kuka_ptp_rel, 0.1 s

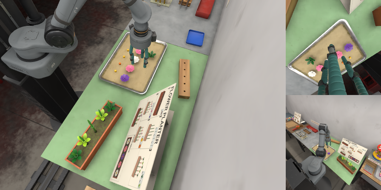R joints -20 -11 30 116 -11 40 18, 492 224 120, 0 -1 -100, 6 -100 1, 63. Torso joints 778. Base. Camera 715 -353 871, -15 45 -88, 93 37 3

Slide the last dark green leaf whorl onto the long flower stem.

PTP_REL {A1 -1.65, A2 0.00, A3 3.24, A4 -4.29, A5 0.37, A6 1.47, A7 1.54}
